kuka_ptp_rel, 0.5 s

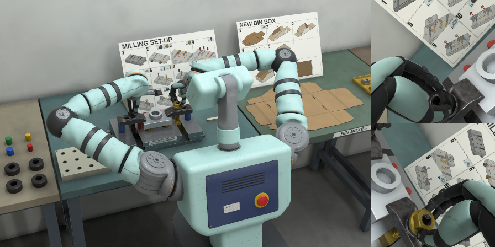R joints 133 52 -91 109 -121 75 -129, 542 -2 136, 0 0 -100, 94 34 0, 22, tips 11 22 104, 20 56 105, 6 57 105. L joints 114 78 -73 122 104 -96 102, 542 173 136, -1 0 -100, -100 1 1, 22, tips 14 -21 104, 20 -53 104, 5 -57 105. Torso joints 112. Base. Camera -824 523 1135, 74 -30 -60, -35 -94 4

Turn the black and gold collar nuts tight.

R: PTP_REL {A1 9.37, A2 -18.57, A3 -9.59, A4 -17.32, A5 0.66, A6 34.72, A7 31.76}
R: GRIP(6.6)
R: SET_thumb({thumb_x 1.1, thumb_y -0.1, thumb_z -0.4})
R: SET_index({index_x -0.6, index_y -1.0, index_z 0.2})
L: PTP_REL {A1 -14.27, A2 1.07, A3 13.22, A4 -14.84, A5 27.06, A6 16.44, A7 -84.78}
L: GRIP(6.5)
L: SET_thumb({thumb_x -0.7, thumb_y -3.7, thumb_z -0.9})
L: SET_index({index_x -0.4, index_y 1.0, index_z -0.3})
L: SET_middle({middle_x 0.0, middle_y 2.1, middle_z -1.1})
SET_torso({t1 -0.8})
